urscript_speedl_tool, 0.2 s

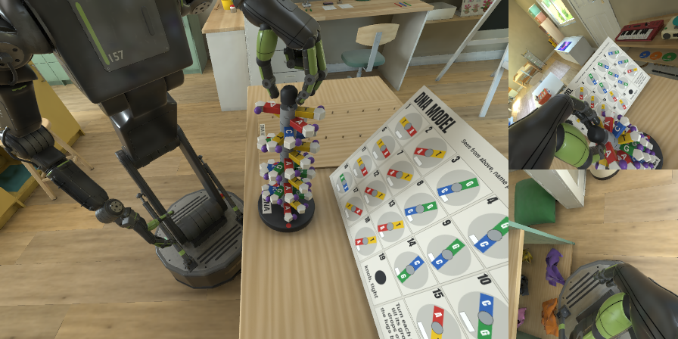R -377 762 460, 70 48 54, -4 77 -64, 96, tips 15 -12 123, 21 106 124, 4 106 125, -13 107 122, -28 104 102. L 40 183 349, 0 100 -1, -93 1 38, 30, tips 15 -25 124, 24 -69 125, 6 -69 126, -10 -40 66, -21 -39 59. Base. Camera 1307, -6 71 70, 100 8 0

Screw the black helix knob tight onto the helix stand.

speedl(in_tool([0.000, 0.000, 0.000, 0.00, 0.00, 0.00]), a=5) # right
rq_move(0) # right
set_thumb([0.000, 0.000, 0.000]) # right
set_index([0.000, 0.000, 0.000]) # right
set_middle([0.000, 0.000, 0.000]) # right
set_ring([0.000, 0.000, 0.000]) # right
set_little([0.000, 0.000, 0.000]) # right
speedl(in_tool([0.007, 0.000, -0.001, -0.01, 0.01, -2.04]), a=5) # left
rq_move(177) # left
set_thumb([0.000, 0.000, 0.000]) # left
set_index([0.000, 0.000, 0.000]) # left
set_middle([0.000, 0.000, 0.000]) # left
set_ring([0.000, 0.000, 0.000]) # left
set_little([0.000, 0.000, 0.000]) # left
set_base([0.000, 0.000, 0.00])
